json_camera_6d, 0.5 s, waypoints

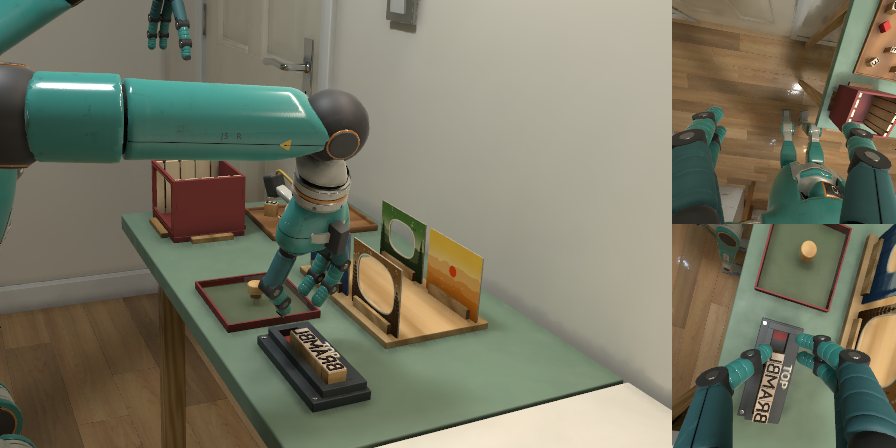R -43 85 907, -17 77 61, 72 -33 62, 26, tips 0 -22 146, 12 20 147, -12 22 147. L -308 -332 1458, -6 94 33, 53 31 -79, 126, tips 0 75 145, 12 -74 147, -12 -74 147. Base. Camera 1254, 6 -94 -33
{"right": {"position": [-0.043, 0.085, 0.907], "rotation": [-0.677, -0.543, 0.496, 0.715, -0.329, 0.617], "gripper": 0.026, "thumb": [0.000, -0.022, 0.146], "index": [0.012, 0.020, 0.147], "middle": [-0.012, 0.022, 0.147]}, "left": {"position": [-0.308, -0.332, 1.458], "rotation": [0.846, -0.129, 0.517, 0.530, 0.307, -0.790], "gripper": 0.126, "thumb": [0.000, 0.075, 0.145], "index": [0.012, -0.074, 0.147], "middle": [-0.012, -0.074, 0.147]}, "base": [0.000, 0.000, 0.000]}

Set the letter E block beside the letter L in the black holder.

{"right": {"position": [-0.064, -0.024, 1.047], "rotation": [-0.517, -0.494, 0.699, 0.852, -0.220, 0.475], "gripper": 0.025, "thumb": [0.000, -0.021, 0.146], "index": [0.012, 0.020, 0.147], "middle": [-0.012, 0.022, 0.147]}, "left": {"position": [-0.309, -0.332, 1.458], "rotation": [0.846, -0.129, 0.517, 0.530, 0.306, -0.791], "gripper": 0.126, "thumb": [0.000, 0.075, 0.145], "index": [0.012, -0.074, 0.147], "middle": [-0.012, -0.074, 0.147]}, "base": [0.000, 0.000, 0.000]}
